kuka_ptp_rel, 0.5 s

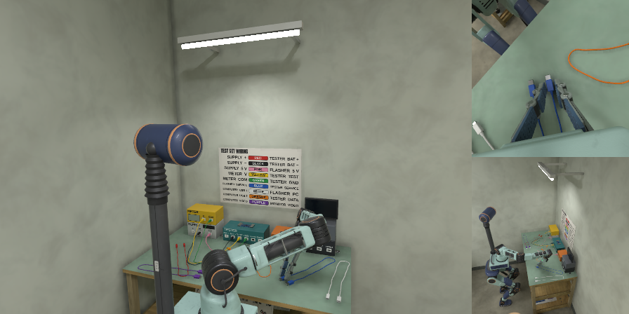R joints 55 76 73 78 -50 93 -127, 488 -113 766, -38 27 -89, 59 81 -1, 22. Torso joints 234. Base. Camera -753 -380 1510, 92 37 -15, 37 -93 -3

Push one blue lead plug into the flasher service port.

PTP_REL {A1 0.32, A2 -0.57, A3 1.27, A4 0.04, A5 0.21, A6 1.21, A7 0.48}
GRIP(0.2)
